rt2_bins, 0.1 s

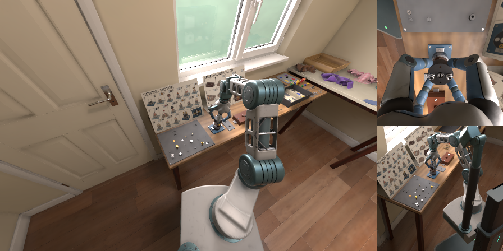R 619 -57 849, 1 0 -100, 95 -32 1, 53, tips 0 -36 157, 37 0 157, 0 36 157, -36 0 157. Base. Head -1 50. Camera 17 162 1496, 64 -1 -77, -1 -100 0

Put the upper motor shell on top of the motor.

0 128 128 126 128 128 128 194 128 128 128 128 128 128 128 128 128 128 128 128 128 128 128 128 128
